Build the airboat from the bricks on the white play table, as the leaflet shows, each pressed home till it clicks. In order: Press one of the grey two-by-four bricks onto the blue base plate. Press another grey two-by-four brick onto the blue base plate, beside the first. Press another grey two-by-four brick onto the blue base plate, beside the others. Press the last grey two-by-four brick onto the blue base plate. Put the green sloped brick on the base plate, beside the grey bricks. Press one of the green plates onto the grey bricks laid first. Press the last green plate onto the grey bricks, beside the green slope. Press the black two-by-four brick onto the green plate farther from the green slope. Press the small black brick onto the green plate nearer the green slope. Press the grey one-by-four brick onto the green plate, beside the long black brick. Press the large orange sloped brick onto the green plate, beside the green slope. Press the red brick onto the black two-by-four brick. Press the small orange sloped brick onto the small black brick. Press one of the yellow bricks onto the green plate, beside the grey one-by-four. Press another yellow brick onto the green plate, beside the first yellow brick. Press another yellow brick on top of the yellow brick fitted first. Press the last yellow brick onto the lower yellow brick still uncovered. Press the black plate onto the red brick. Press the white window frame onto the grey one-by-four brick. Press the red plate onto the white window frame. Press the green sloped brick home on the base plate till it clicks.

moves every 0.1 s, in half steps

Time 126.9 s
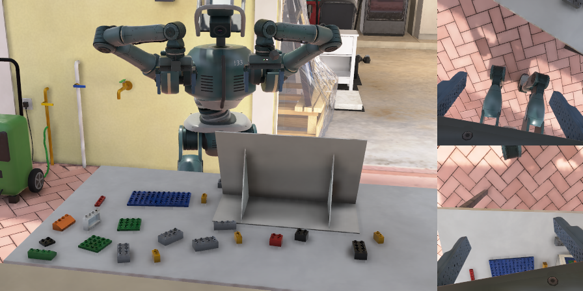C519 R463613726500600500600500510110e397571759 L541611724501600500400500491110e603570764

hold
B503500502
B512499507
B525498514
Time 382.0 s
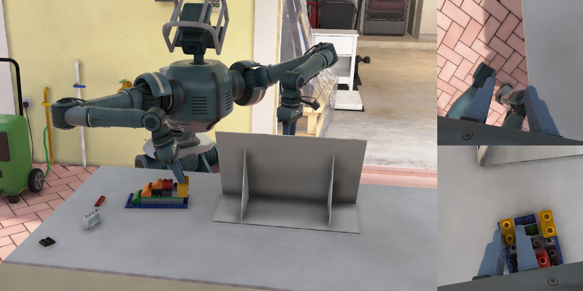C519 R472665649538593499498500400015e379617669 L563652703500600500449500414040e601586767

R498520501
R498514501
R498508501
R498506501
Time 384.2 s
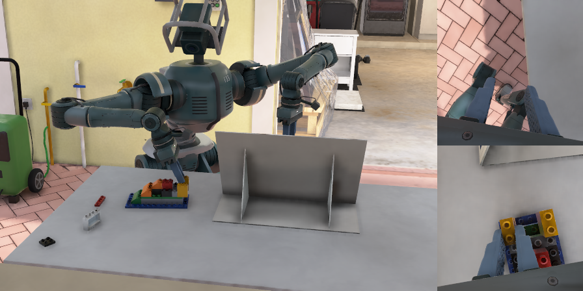C519 R472665650538592500498501400015e379617669 L563652703500600500449500414040e601586767

R500494500
R500492500
hold
R500502500
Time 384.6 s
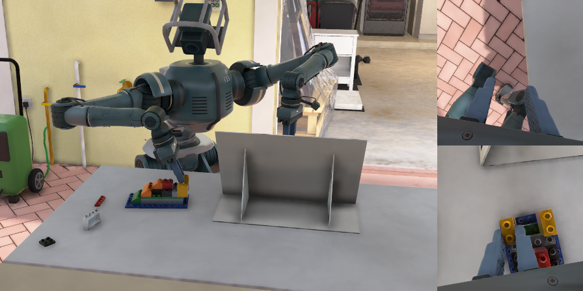C519 R472664650538593501498501400015e379617669 L563652703500600500449500414040e601586767

R500506500
R500508500
R500510500498500501500
R500514500
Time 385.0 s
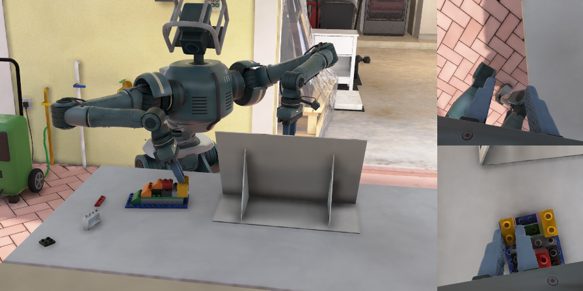C519 R472665650538592500498501400015e379617669 L563652703500600500449500414040e601586767

R498520501
R498516501
R498508501
R500506500
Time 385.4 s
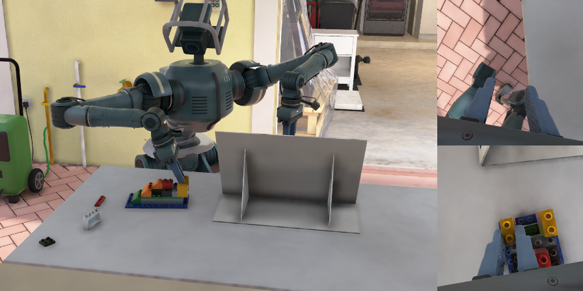C519 R472665650538592500499500400015e379617670 L563652703500600500449500414040e601586767

hold
hold
hold
R500500500
R500494500
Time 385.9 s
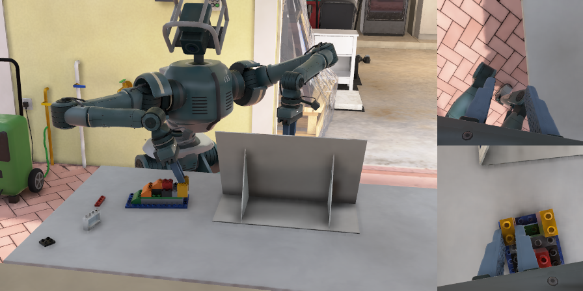C519 R472665650538592500498500400015e379617669 L563652703500600500449500414040e601586767

R499492498
R499496498501500502500
R500502500
R500506500
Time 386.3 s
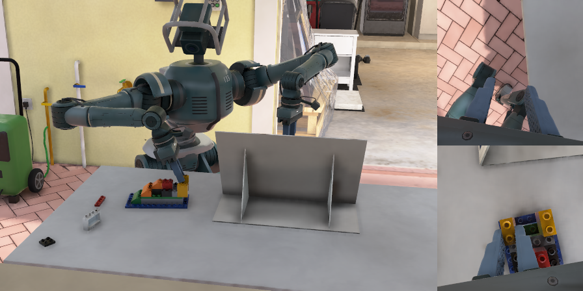C519 R472664649537593500498501400015e380617669 L563652703500600500449500414040e601586767

R498508501
R498510501
R500516500
R500518500
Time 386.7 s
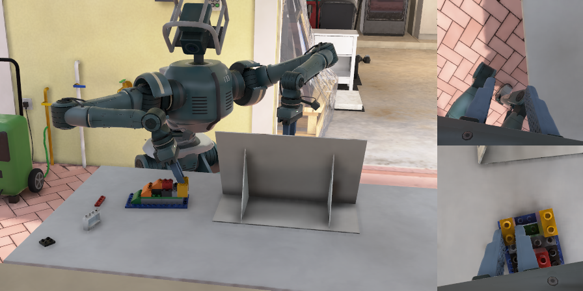C519 R472666650537593500498501400015e380617669 L563652703500600500449500414040e601586767

R500508500
R500500500
hold
R500498500
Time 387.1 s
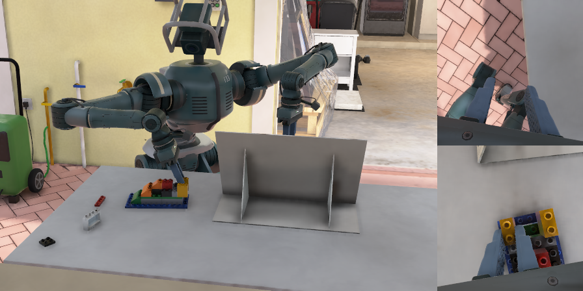C519 R472666649537593500498501400015e380617669 L563652703500600500449500414040e601586767

hold
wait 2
R501510502
R501520502
R499522502500500500500
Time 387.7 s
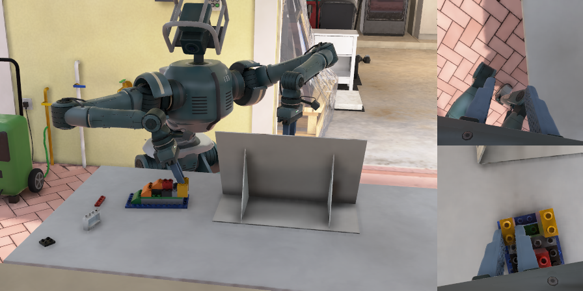C519 R472666649537593499498500400015e379617669 L563651703500600500449500414040e601586767

R499520502
R499510502
R499500502
hold
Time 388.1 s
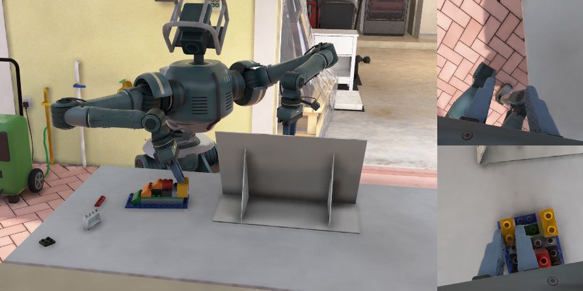C519 R472666650537593500498500400015e379617669 L563652703500600500449500414040e601586767

R500498500
hold
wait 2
R500500500
R500502500500500500510
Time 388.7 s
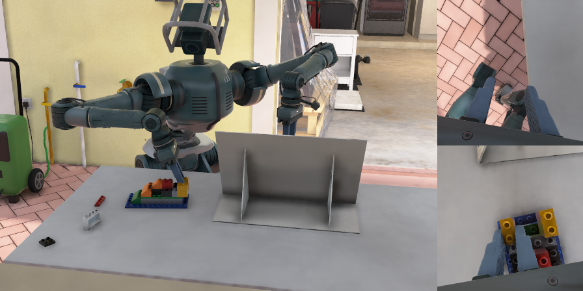C519 R472666650537593500498500400015e380617669 L563652703500600500449500414040e601586767

R500502500500500500507
hold
hold
R500498500
R500486500
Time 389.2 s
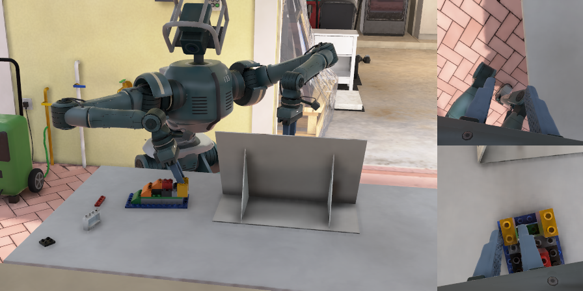C519 R472666650537593500498500400022e380617669 L563652703500600500449500414040e601586767

R500474500
R500468500
R500470500501500502500
R502482501500500515500
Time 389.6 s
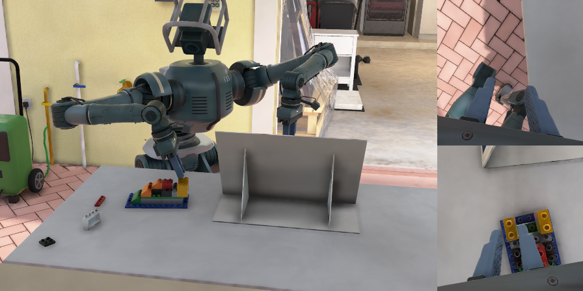C519 R472660650535593500498501400022e380616669 L563652703500600500449500414040e601586767

R502496499501500527500
R504502499500500533500
R502502499501500535500
R500500500499500535500
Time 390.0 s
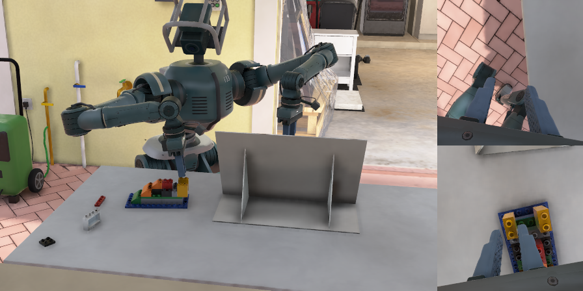C519 R472660650515599500498500400022e391619658 L563652703500600500449500414040e601586767

R500500500500500533500
R502500499499500521500
hold
hold
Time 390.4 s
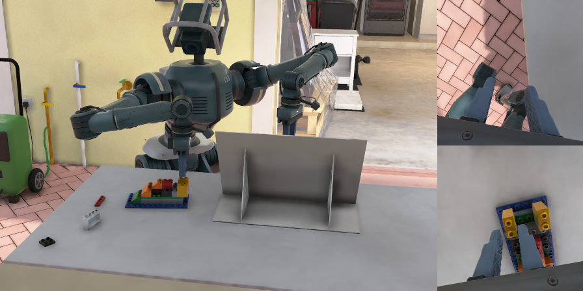C519 R472659649500600500498500400022e400620652 L563652703500600500449500414040e601586767

R499502502500500500478
hold
R500500500
hold
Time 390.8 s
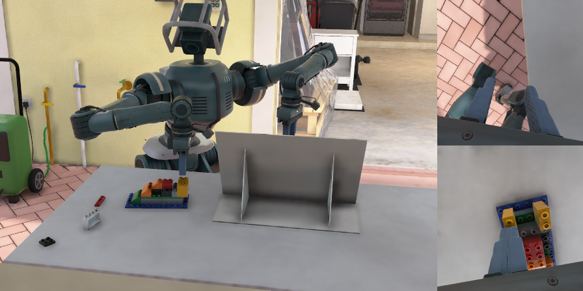C519 R472660650499600500498500400000e400620652 L563652703500600500449500414040e601586767

hold
R500506500
R500512500
R500520500
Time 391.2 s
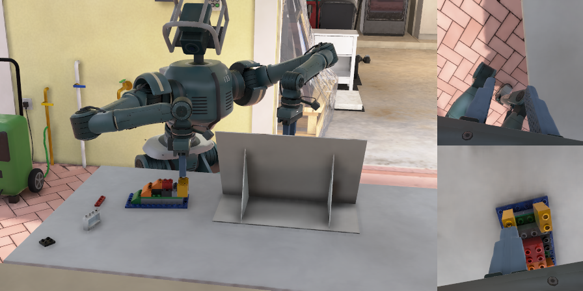C519 R472661650500600500498500400000e399620653 L563652703500600500449500414040e601586767

R500522500
R500516500
R500512500
R500498500
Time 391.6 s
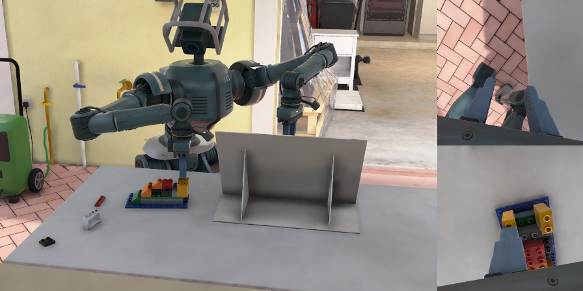C519 R472662650500600499498499400000e399621653 L563652703500600500449500414040e601586767

R500486500502500499500
R500482500
hold
hold
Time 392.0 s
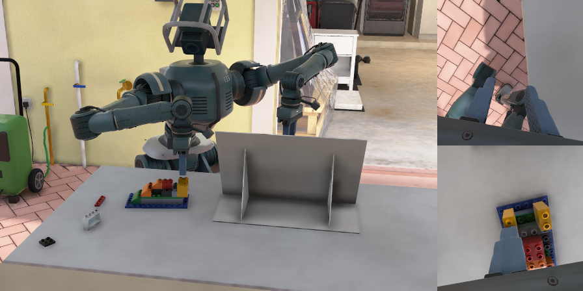C519 R472660650500600500498500400000e399620652 L563652703500600500449500414040e601586767

hold
R500506500
R500512500
R500516500
R500516500
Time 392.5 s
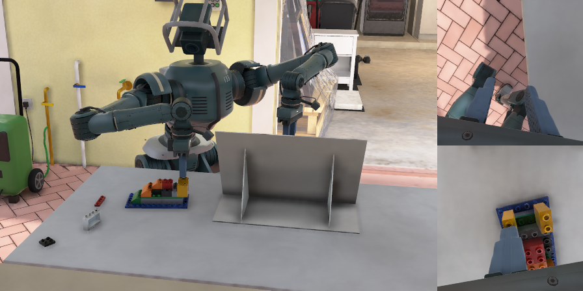C519 R473662650500600500498500400000e399621653 L563652703500600500449500414040e601586767

R498516501
R498520501
R498522501
R498518501
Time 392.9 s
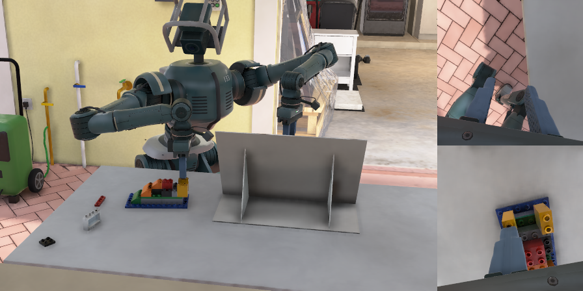C519 R473662650500600499498499400000e399621653 L563652703500600500449500414040e601586767

R498502501
R498486501
R500482500
hold
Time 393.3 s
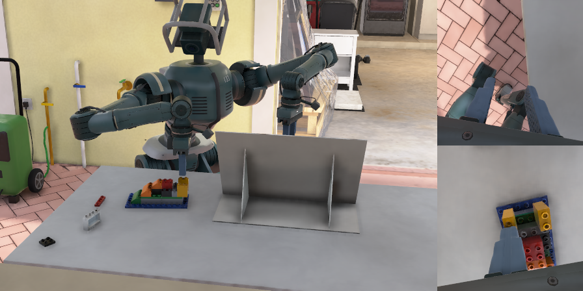C519 R472660650500600500498500400000e399620653 L563652703500600500449500414040e601586767

hold
hold
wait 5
R497500497
R484492486500504500500
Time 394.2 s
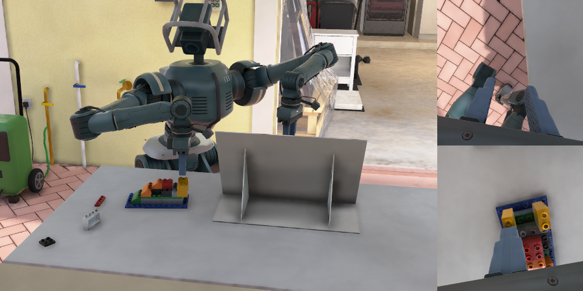C519 R472659649500600500498500400000e399620653 L563652703500600500449500414040e601586767

R465482470498510499500
R442484451497514497500
R424490437497516497540
R416496433497518497540
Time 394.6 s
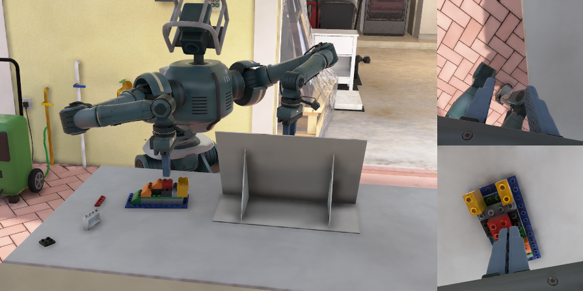C519 R461657640502600499489499401001e390618659 L563652703500600500449500414040e601586767

R416498433497520497540
R416500431495520495534
R416500431495518495500
R416500431497518497500
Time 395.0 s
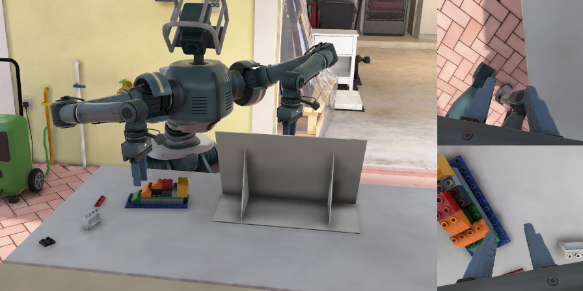C519 R441656624505600495473497404042e380616669 L563652703500600500449500414040e601586767

R416500431497518497500
R416500431497518497500
R416500431497520495500
R416502431497520495500
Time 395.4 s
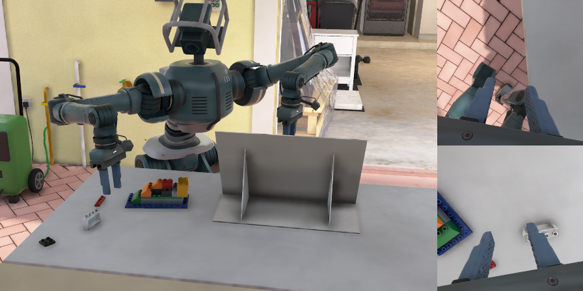C519 R423656609508599493460497409044e376615673 L563652703500600500449500414040e601586767

R416502433497518497500
R416500433497518497500
R418500431497518495500
R420504432498518494500
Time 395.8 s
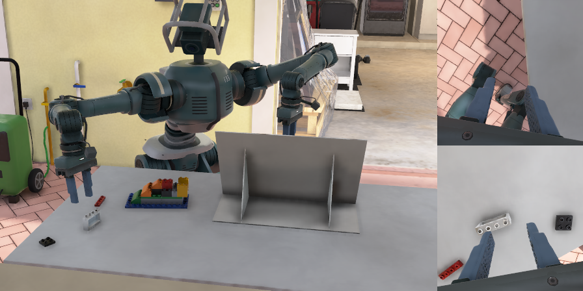C519 R407656596511599490449497414044e378615671 L563652703500600500449500414040e601586767

R420510432499518496500
R423526435497518497500e533506462 Le500500500
R431544442497518495500
R449558456497518495500
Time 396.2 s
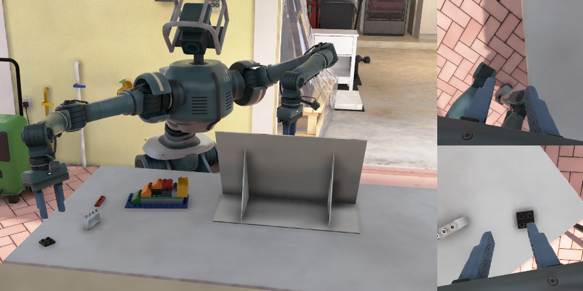C519 R388663581514598487437499423044e385617663 L563652703500600500449500414040e601586767

R468568471499516496500
R486558485499510498500
R496540493498506501500
R501520498498504501500
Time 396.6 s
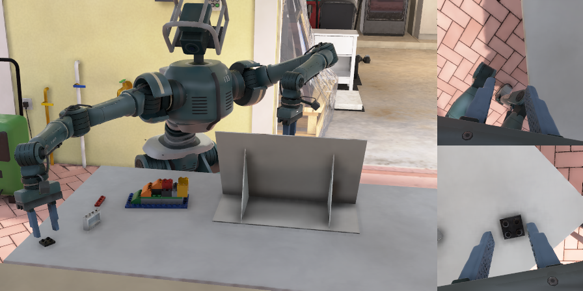C519 R385674578515598486431500427044e389620660 L563652703500600500449500414040e601586767

R500506500
hold
hold
R501508496
R498516494500498500500
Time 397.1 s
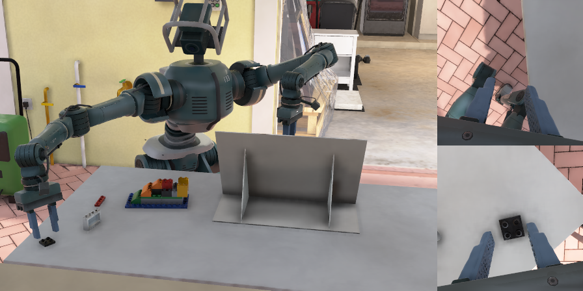C519 R385674578515598486431500428044e389620660 L563652703500600500449500414040e601586767

R499520496
R499516498
R500516500
R500516500
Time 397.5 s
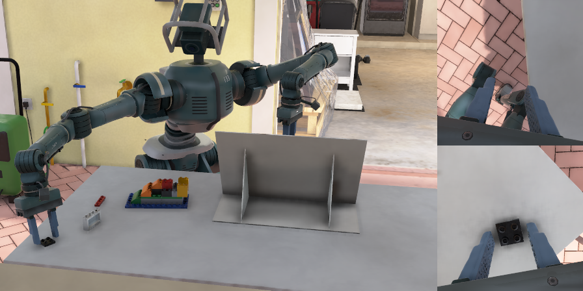C519 R385678578515598486432500427044e390622659 L563652703500600500449500414040e601586767

R500510500
hold
hold
R500502500500500500460
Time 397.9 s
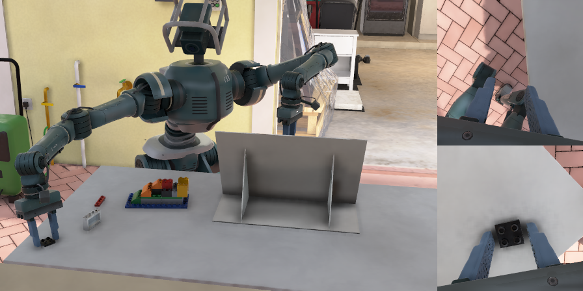C519 R385680578515598486432500427044e390622659 L563652703500600500449500414040e601586767

R500502500500500500460
R500502500500500500460
hold
R500496500
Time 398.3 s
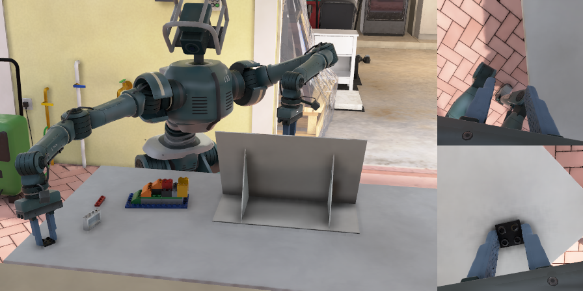C519 R385680578515598486432500427031e390622659 L563652703500600500449500414040e601586767

R502474501500496500500
R507446504500490500500
R518422514500484500500
R531412525500480500500
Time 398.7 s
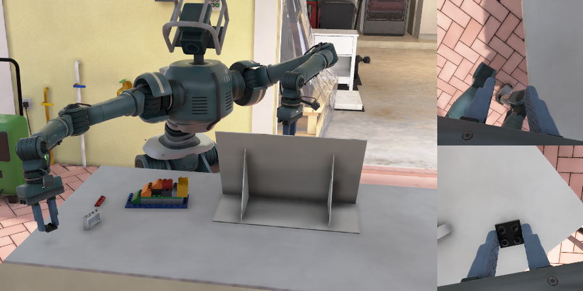C519 R387670579516598487437499423031e388619661 L563652703500600500449500414040e601586767

R549420543501480498500
R565442557502480499500
R577466565500480500500
R585484573501478498500
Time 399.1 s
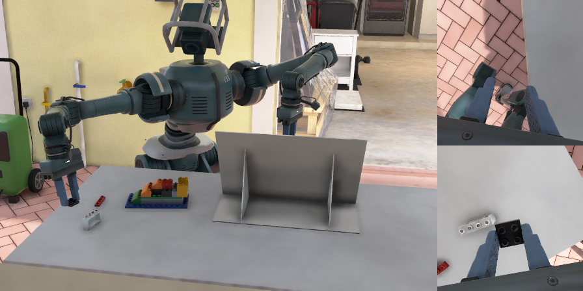C519 R402656592517598489451498413031e379616669 L563652703500600500449500414040e601586767

R586496575501478498500
R586502575501480498500
R586502575501480498500
R586502577504478499500
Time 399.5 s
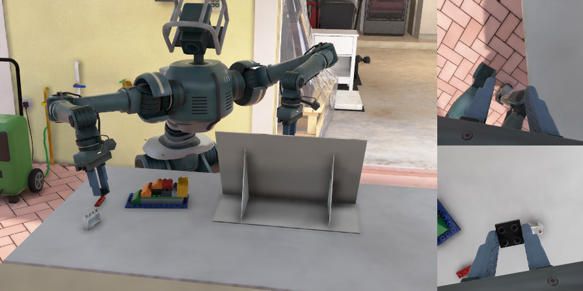C519 R420656608519598492465499406031e374614676 L563652703500600500449500414040e601586767

R588502574502478499500
R587502572501480498500
R588500574501480498500
R586500575502478499500
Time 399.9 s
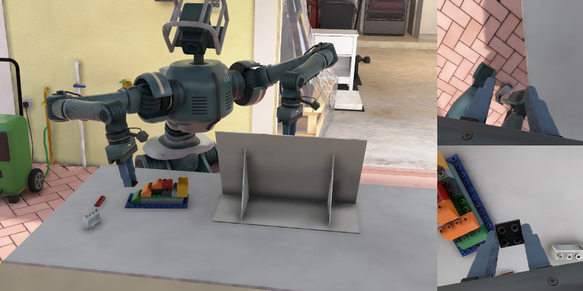C519 R439656624520598495480499402031e374613677 L563652703500600500449500414040e601586767

R588502576502478499500
R585504573501480498500
R576506567501482498500
R565510557502484499500
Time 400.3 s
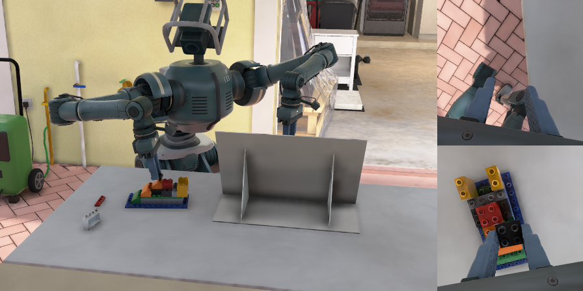C519 R455657639520598498494500400031e377615672 L563652703500600500449500414040e601586767

R548516539502488499500
R529518523500492500500
R514512513
R505504505499498498500
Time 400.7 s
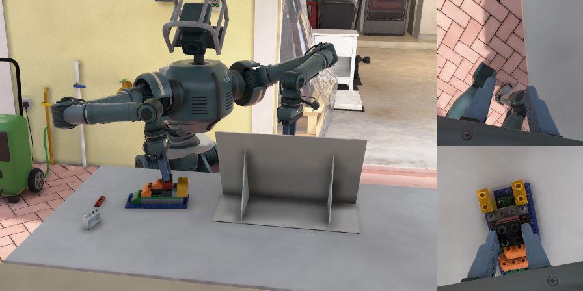C519 R461660644520598499499500400031e380617668 L563652703500600500449500414040e601586767

R500500500
hold
hold
hold
R500504500501500502500
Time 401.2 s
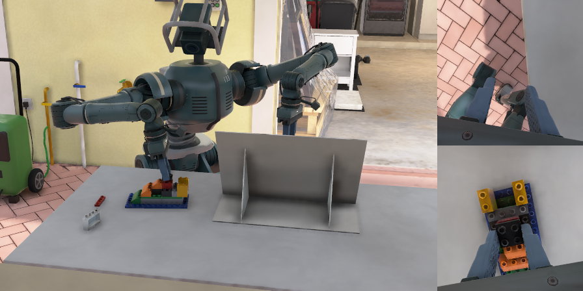C519 R461660644521598500499500400031e380616669 L563652703500600500449500414040e601586767

R500510500501500504500
R500512500
R498510501
R498510501
